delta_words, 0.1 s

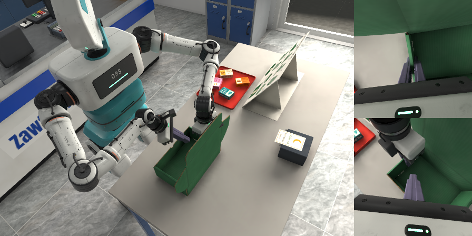R -67 919 661, 54 83 13, 1 15 -99, 0. L 21 999 703, 1 100 1, -61 1 -79, 8. Base. Camera 1818, -9 75 65, 99 12 0

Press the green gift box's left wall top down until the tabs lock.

R right 21 down 1 away 45 tipnear 3 ccw 8 tipright 11 L down 2 away 1 tipaway 1 tipright 1 close 3
